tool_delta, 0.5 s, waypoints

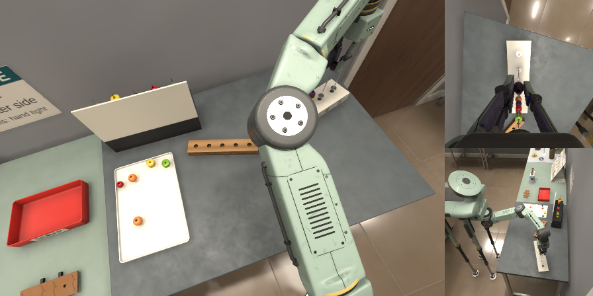R 265 445 488, 0 100 0, 55 0 -84, 18. Base. Camera 1486, -8 88 48, 100 10 0

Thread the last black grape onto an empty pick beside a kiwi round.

R500499542500500500497 B500500500
